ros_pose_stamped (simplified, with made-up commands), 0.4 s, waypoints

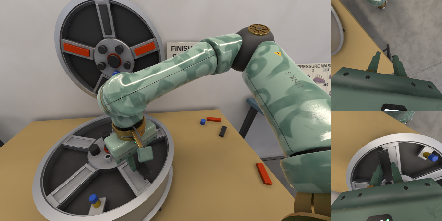R 409 -92 208, 0 -1 -100, -21 98 -1, 25. L 385 423 268, -1 0 -100, -28 96 0, 35. Base. Head -32 34. Camera 187 -46 528, 71 -44 -56, -52 -85 0
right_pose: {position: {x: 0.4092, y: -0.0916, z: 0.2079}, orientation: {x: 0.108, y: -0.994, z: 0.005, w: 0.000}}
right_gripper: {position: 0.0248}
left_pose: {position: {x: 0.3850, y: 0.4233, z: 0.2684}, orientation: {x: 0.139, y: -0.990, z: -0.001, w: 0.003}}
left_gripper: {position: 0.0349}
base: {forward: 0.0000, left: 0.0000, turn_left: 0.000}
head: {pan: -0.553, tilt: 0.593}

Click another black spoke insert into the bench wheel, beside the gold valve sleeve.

right_pose: {position: {x: 0.4085, y: -0.0712, z: 0.1889}, orientation: {x: 0.098, y: -0.995, z: -0.001, w: 0.001}}
right_gripper: {position: 0.0000}
left_pose: {position: {x: 0.3850, y: 0.4228, z: 0.2686}, orientation: {x: 0.139, y: -0.990, z: 0.000, w: 0.003}}
